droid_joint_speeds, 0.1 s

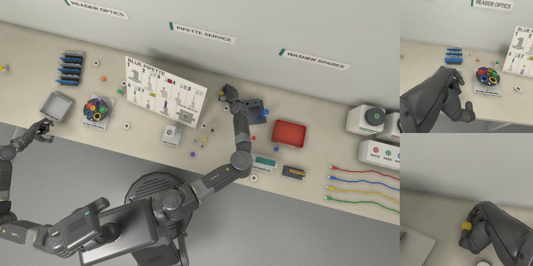R joints 60 79 -82 63 134 -20 2, 519 -615 10, 36 44 -82, 78 -62 2, 10, tips 17 28 107, 18 64 108, 6 44 64, -10 41 57, -22 41 52. L joints 62 63 -55 88 109 -51 14, 542 262 142, -13 -66 -74, -98 18 1, 28, tips 16 -17 106, 16 -77 108, 6 -44 74, -10 -40 66, -21 -40 59. Torso joints 254. Base. Camera 100 -350 1357, 17 -6 -98, -31 -95 0

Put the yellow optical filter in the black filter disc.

[0.55, 0.27, -0.03, 0.33, -0.94, -0.38, 0.90, 1.00, 0.000, 0.000, 0.000, 0.000, 0.000, 0.000, 0.000, 0.010, -0.005, -0.009, 0.010, -0.012, -0.003, 0.009, -0.006, 0.00, 0.00, 0.00, 0.00, 0.00, 0.00, 0.00, 0.70, 0.000, 0.000, 0.000, 0.000, 0.000, 0.000, 0.000, 0.000, 0.000, 0.000, 0.000, 0.000, 0.000, 0.000, 0.000, 0.000, 0.000, 0.000, 0.00]
